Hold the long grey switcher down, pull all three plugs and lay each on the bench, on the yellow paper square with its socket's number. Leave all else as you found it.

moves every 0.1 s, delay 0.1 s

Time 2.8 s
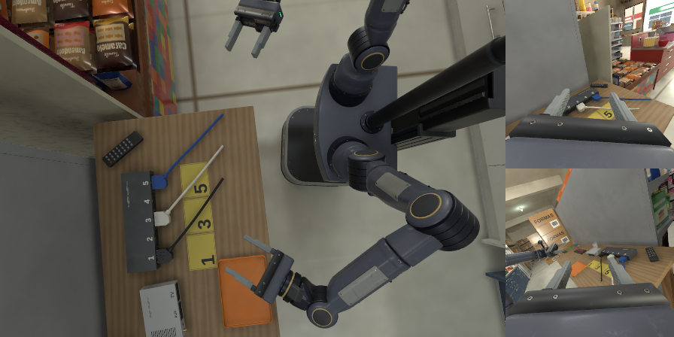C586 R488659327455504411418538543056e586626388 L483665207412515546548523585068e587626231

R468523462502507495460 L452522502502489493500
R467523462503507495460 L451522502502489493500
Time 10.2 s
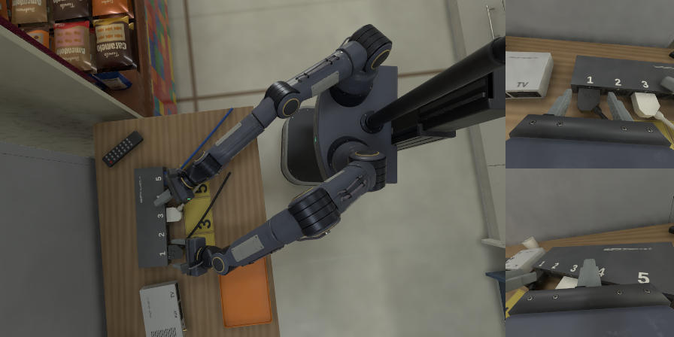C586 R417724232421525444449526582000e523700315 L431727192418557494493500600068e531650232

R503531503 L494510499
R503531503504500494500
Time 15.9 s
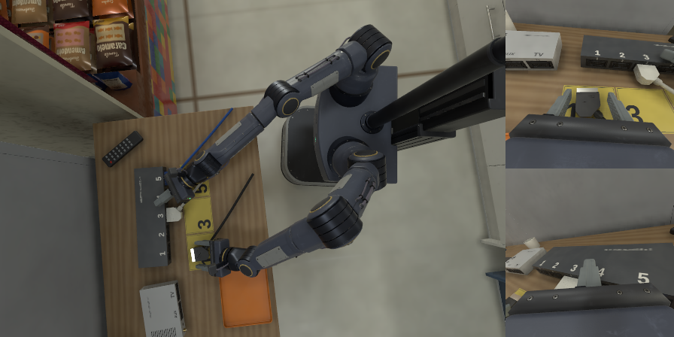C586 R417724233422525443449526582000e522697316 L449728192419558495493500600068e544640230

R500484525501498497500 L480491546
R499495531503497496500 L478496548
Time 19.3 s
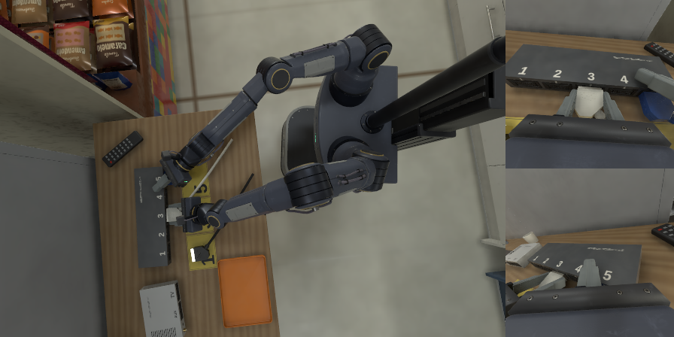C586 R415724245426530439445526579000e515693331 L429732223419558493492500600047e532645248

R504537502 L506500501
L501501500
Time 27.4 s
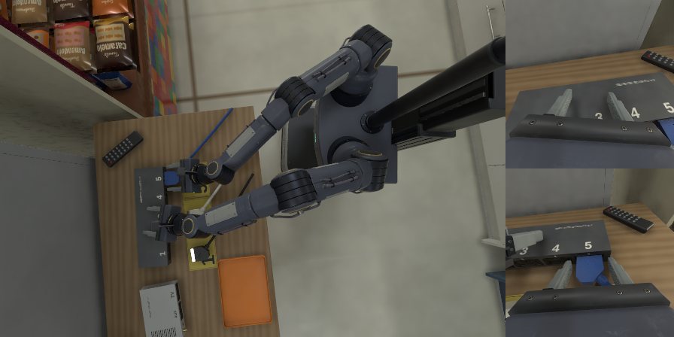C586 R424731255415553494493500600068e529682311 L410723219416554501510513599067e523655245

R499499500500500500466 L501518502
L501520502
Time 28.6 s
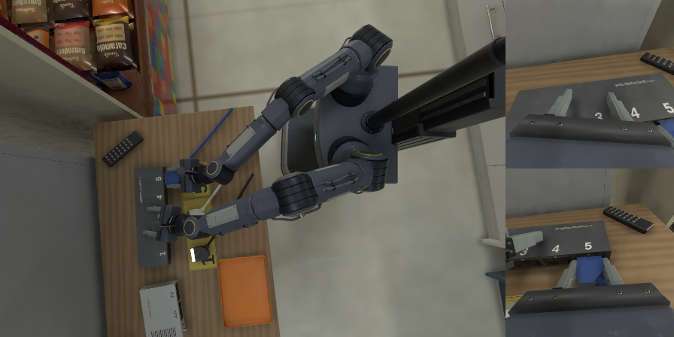C586 R424731255415553494493500600047e529683311 L410723219415552502510512599067e523655243

R511500501500500500500
R516500501
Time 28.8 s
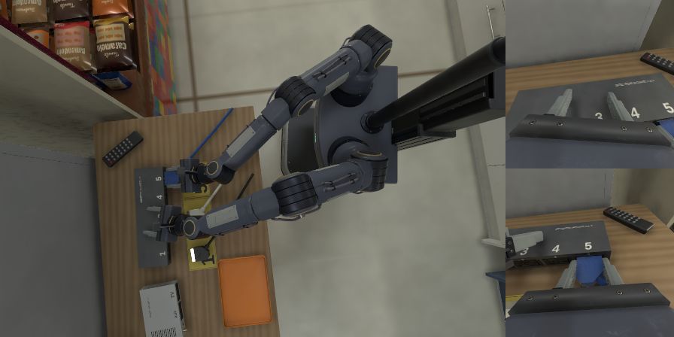C586 R424731255415552493492500600047e530681311 L410723219415553502510512599067e524655243

R519500502
R517500502
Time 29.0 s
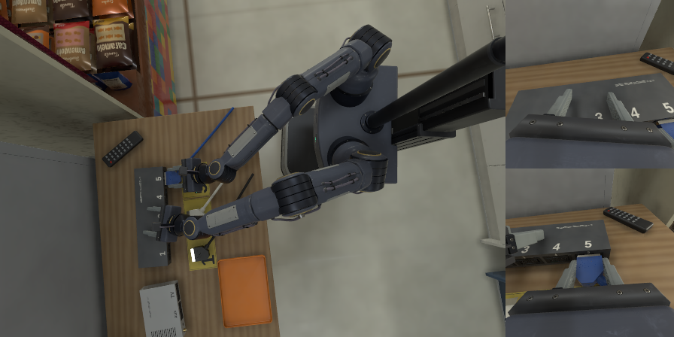C586 R428731255415552494492500600047e532676311 L410723219415553502510512599067e523655243

R507500501
hold
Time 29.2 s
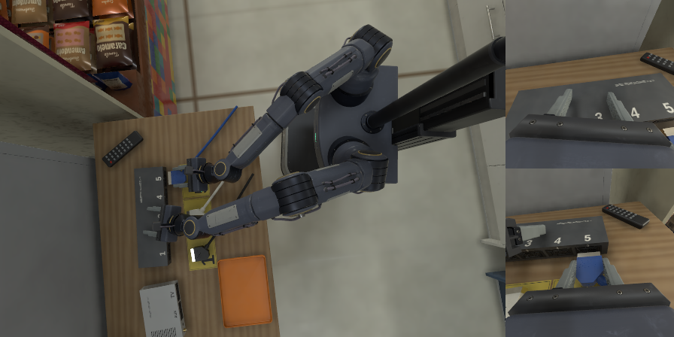C586 R431731256415552494493500600047e533674311 L410723219415552502510512599067e523655243

R499501500
hold
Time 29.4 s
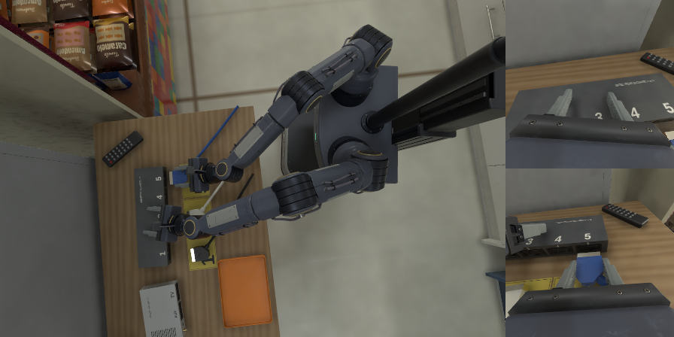C586 R431731256415552494493500600047e533674311 L410723219415552502509512599067e523655243

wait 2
R499501500
hold
R499502500
R499501500
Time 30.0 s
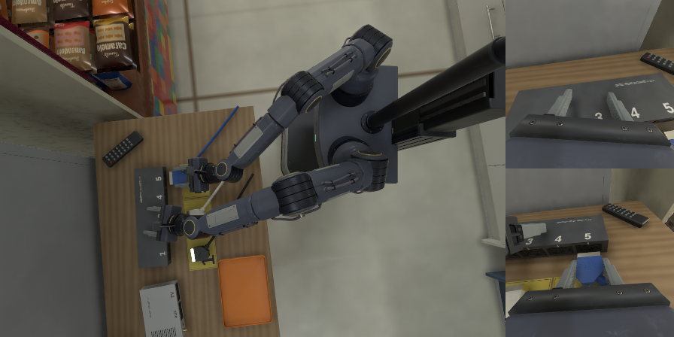C586 R431731256415552494493500600047e533674311 L410723219415553502509512599067e523655243

hold
hold
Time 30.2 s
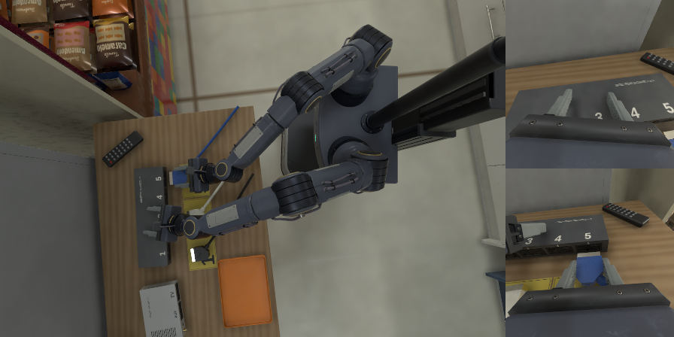C586 R431732255415552494493500600047e533674311 L410723219415553502509512599067e523655243

R502500500 L501518502
R505500499 L501509502
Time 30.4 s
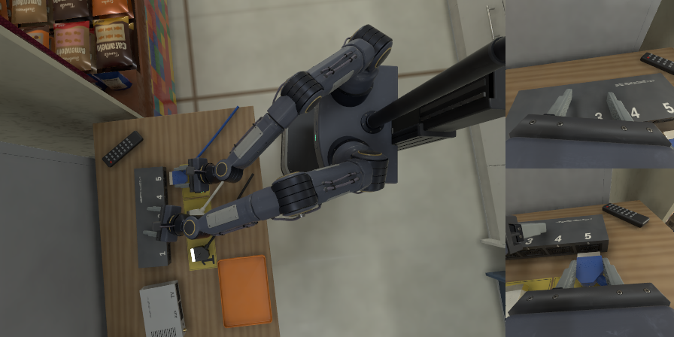C586 R431732255415553494493500600047e533674311 L410723219415553502509512599067e523655243

R510500499e509492495 L502494502495500495500
R514499499 L505480502497499496500
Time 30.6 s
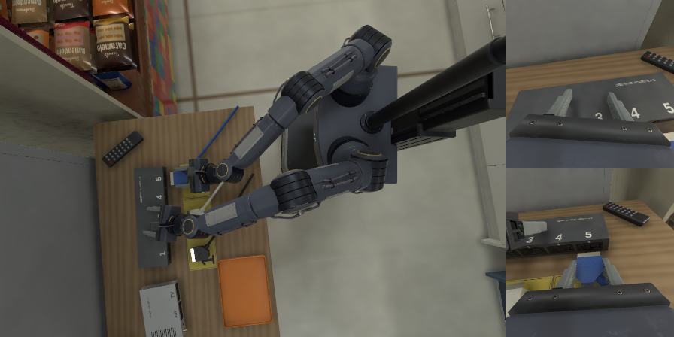C586 R432732255415553494493500600047e534673310 L409723219417556501510513599068e523655246

R519498499 L519477503501495498500
R521497499 L535487503505490498500
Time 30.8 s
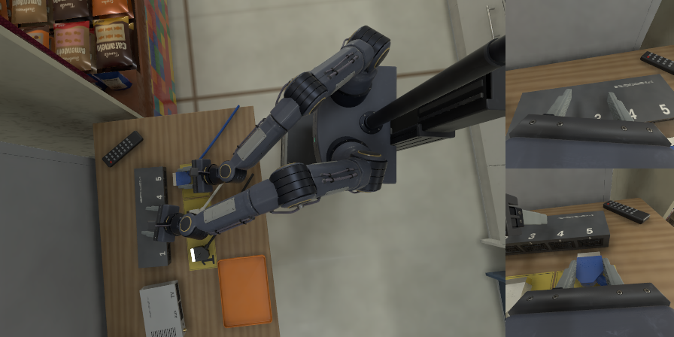C586 R436732255415553494493500600047e537670309 L412718219418557499508512599068e526651249

R521500497 L544502504508488498500
R517502498 L542509504509488498500e523477498
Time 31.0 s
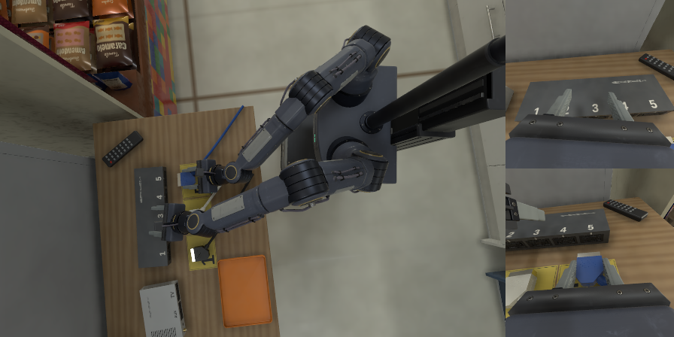C586 R440732254415553494492500600047e539667308 L421718220419558495499507600068e532645249

R513504499 L529518503507491498500e512490492
R509505500 L514525502503495498500e500502485
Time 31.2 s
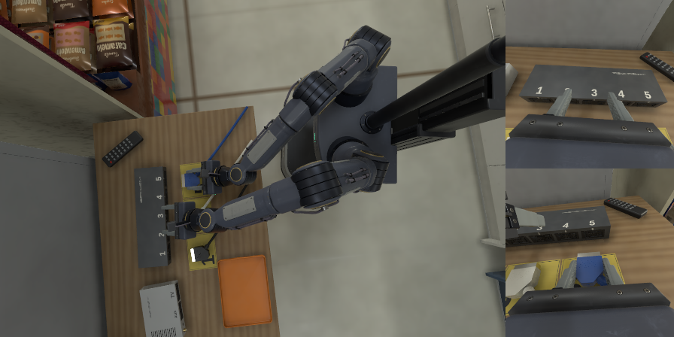C586 R443733253415552494493500600047e541666308 L427721221420559493492501600068e535641247

R505505500 L504526500501498499500e494509484
R502504500 L500518500e492509492
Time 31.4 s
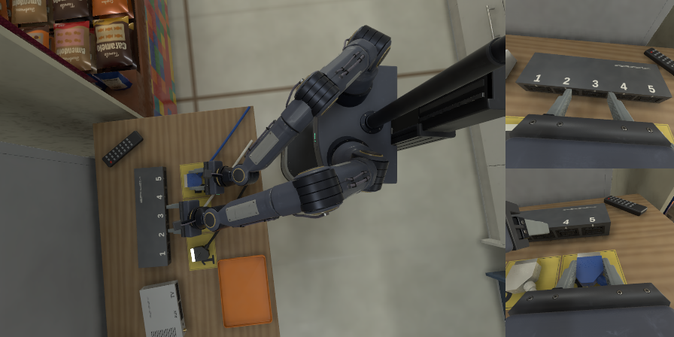C586 R444734253415553494493500600047e542666307 L428727220421560492490500600068e534643244

L500510501e494506497
hold
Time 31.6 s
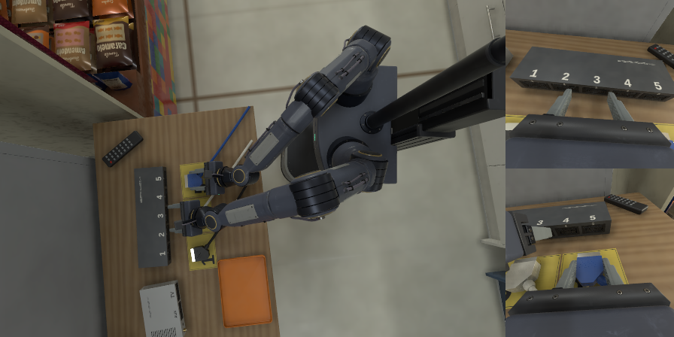C586 R444734253415553494493500600047e542666307 L428729220421560492490500600068e533644243

hold
hold
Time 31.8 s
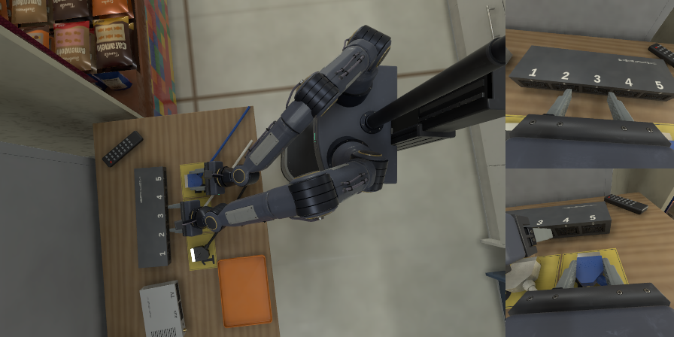C586 R444734253415553494493500600047e542666307 L428729220421560492490500600068e533644243

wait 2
R502499502 L501499502
hold
R502499502
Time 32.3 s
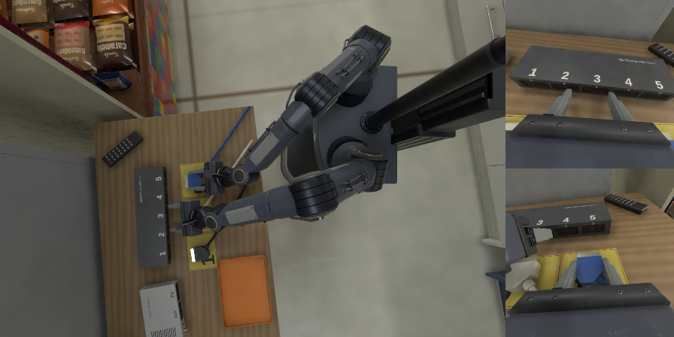C586 R444734253415553494493500600047e542666307 L428729220421560492490500600068e533644243

hold
hold
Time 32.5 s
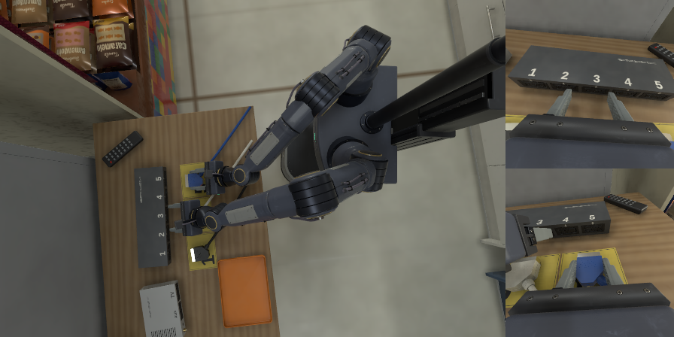C586 R444734253415553494492500600047e542666307 L428729220421560492490500600068e533644243

R501499501500500500521
hold
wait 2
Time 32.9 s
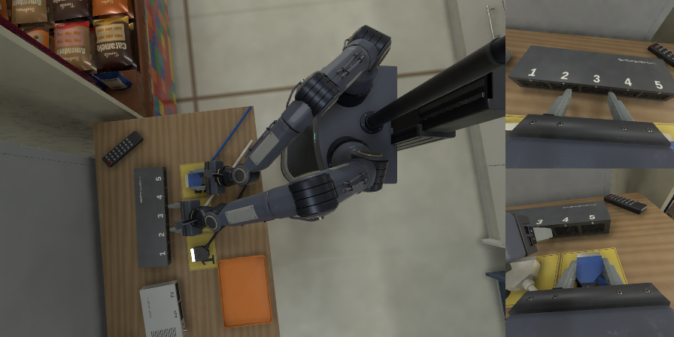C586 R444734253415553494492500600047e542666307 L428729220421560492490500600068e533644243

hold
hold
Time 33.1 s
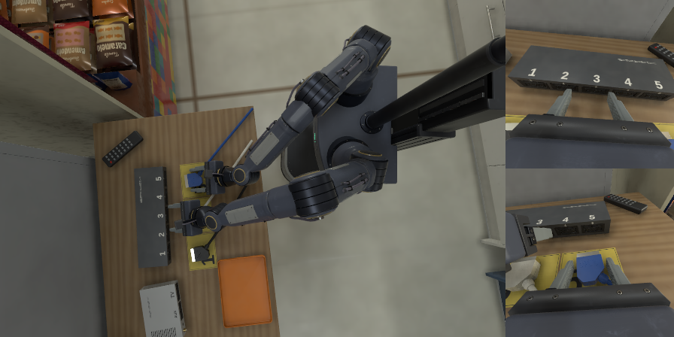C586 R444734253415553494493500600068e542666307 L428729220421560492490500600068e533644243

hold
hold
R503490501 L496500500
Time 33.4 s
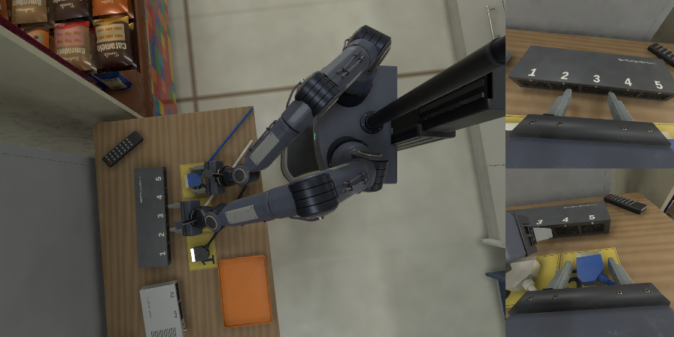C586 R444734253415553494493500600068e542666307 L428729220421560492490500600068e533644243

R505479502 L491499498
R511467506 L488499497
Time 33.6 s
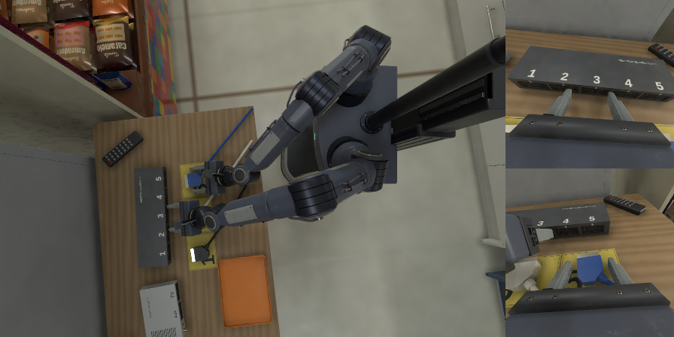C586 R445730254415553494492500600068e543663308 L426729220421560492490500600068e532646243

R518463512 L489498497
R527462519 L488498497
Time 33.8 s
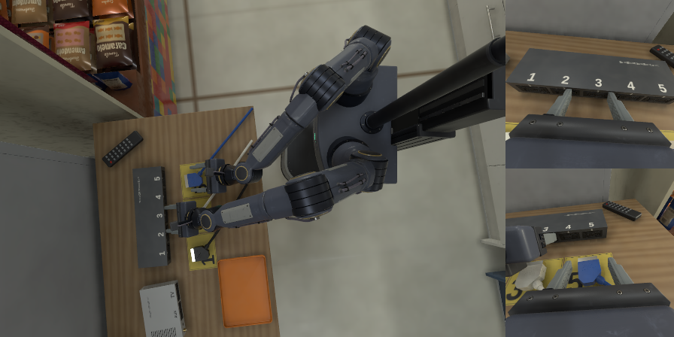C586 R448723256415553494492500600068e545656311 L424729219421560492491500600068e530647244

R533467526 L487499496
R535471528500500500500e530462522 L486499497
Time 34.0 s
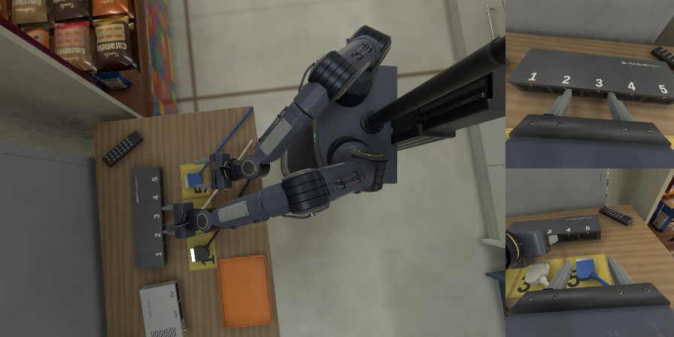C586 R455716260415553494492500600068e551648316 L421729218421560492491500600068e528649245

R533474527 L486498497
R526480522 L487499497
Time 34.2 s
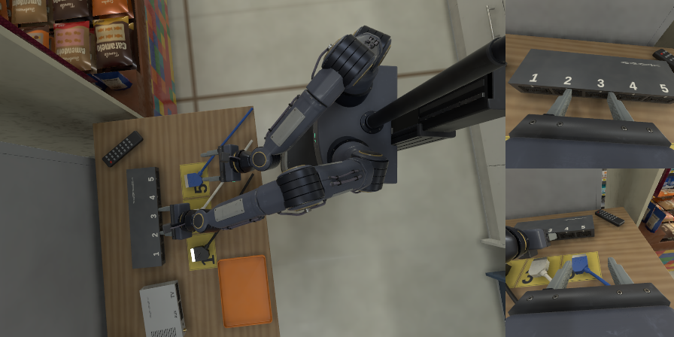C586 R462710266415552493492500600068e557641320 L418729218421560493491500600068e526651248

R518486516 L488499497
R509493508 L492499498
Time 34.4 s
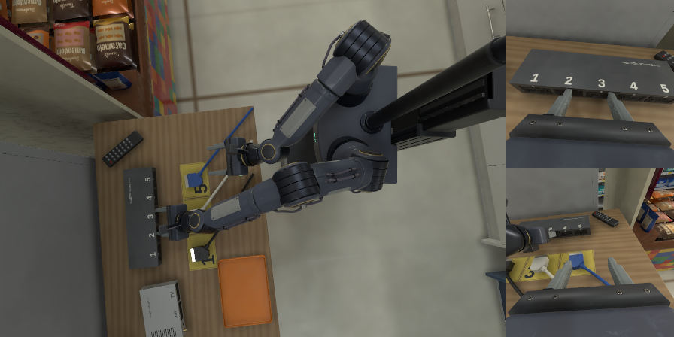C586 R466707269415553493492500600068e560637324 L416729217421560492491500600068e524653249

R504497503
hold
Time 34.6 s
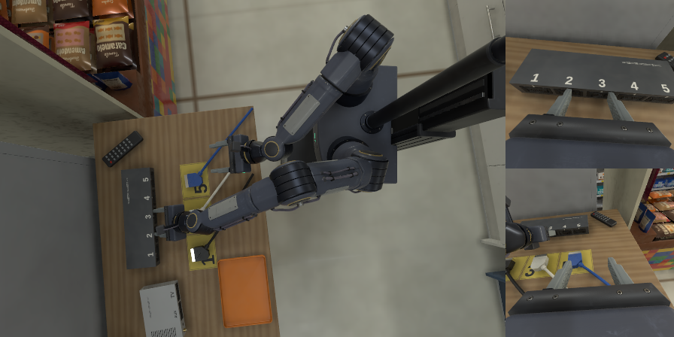C586 R466707270415553494492500600068e561636325 L415729217421560493491500600068e523654249

hold
L507494502
L516489502
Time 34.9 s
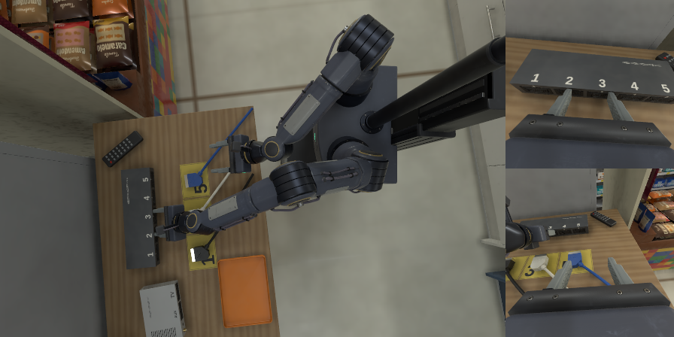C586 R466707270415553494492500600068e561636325 L415729217421560493491500600068e524653249

L526480501
R501499501 L532473501
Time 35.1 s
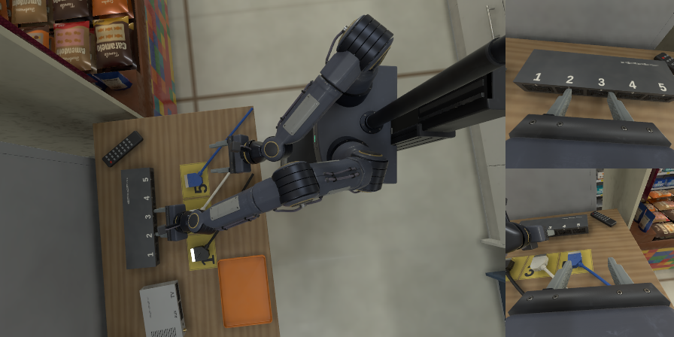C586 R466707270415553494492500600068e561636325 L417727217421560492490500600068e526651248

L535467500
L536466499
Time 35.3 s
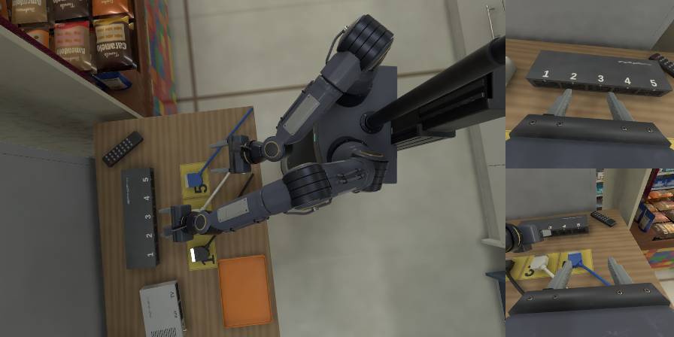C586 R466707270415553494492500600068e561636325 L425720217420560492490500600068e535641247

L535466499
L532469499
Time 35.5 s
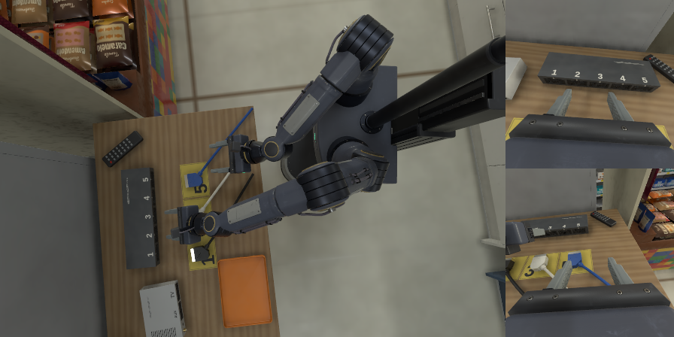C586 R466707270415553494492500600068e561636325 L433713216420560492490500600068e543636248

L526476500
L518483500
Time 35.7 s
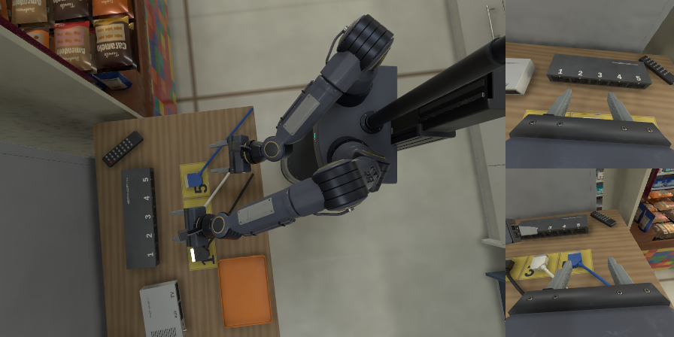C586 R466707270415553494492500600068e561636325 L439707216420560492490500600068e549632248

L509492500
hold
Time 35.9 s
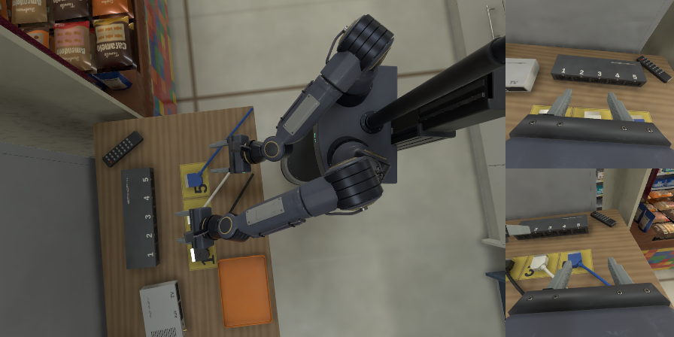C586 R466707270415553494492500600068e561636324 L442704216420560492490500600068e551631249

hold
hold
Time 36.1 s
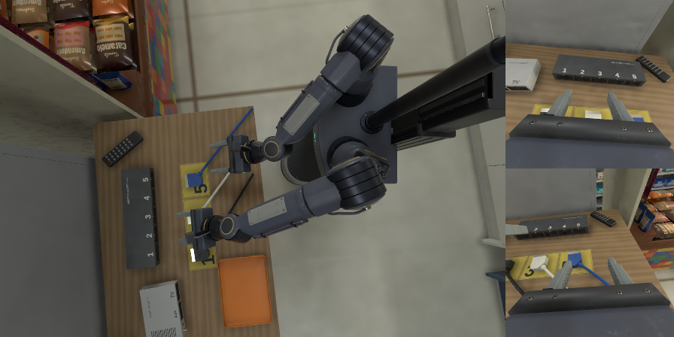C586 R466707270415553494492500600068e561636324 L442705216421560492490500600068e551631249

L501498501
hold
hold
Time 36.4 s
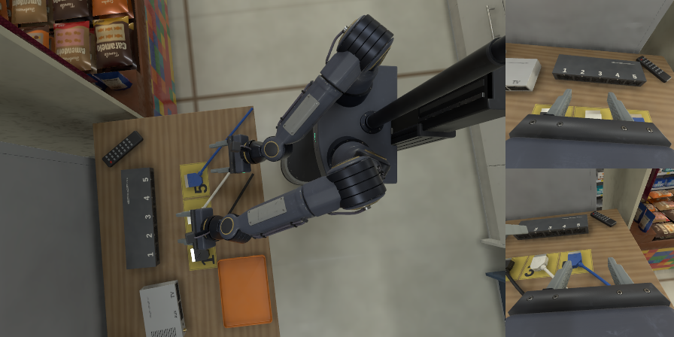C586 R466707270415553494492500600068e561636325 L442704216421560492490500600068e551631249

hold
hold
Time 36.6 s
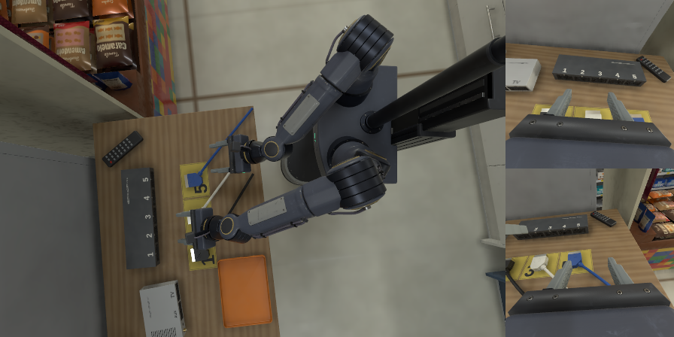C586 R466707270415553494492500600068e561636325 L442704216421560492490500600068e551631249

hold
hold
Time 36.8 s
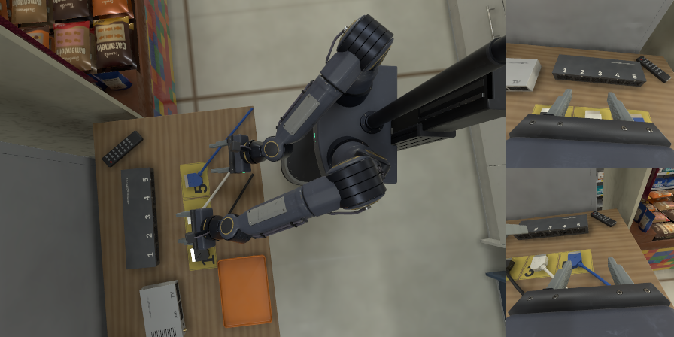C586 R466707270415553494492500600068e561636325 L442704216421560492490500600068e551631249

hold
hold
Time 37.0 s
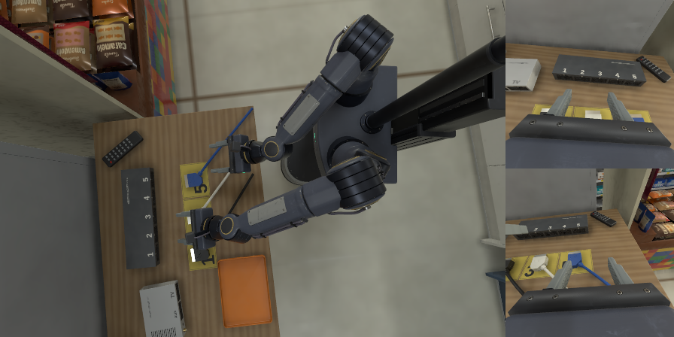C586 R466707270415553494492500600068e561636325 L442704216421560492490500600068e551631249

done
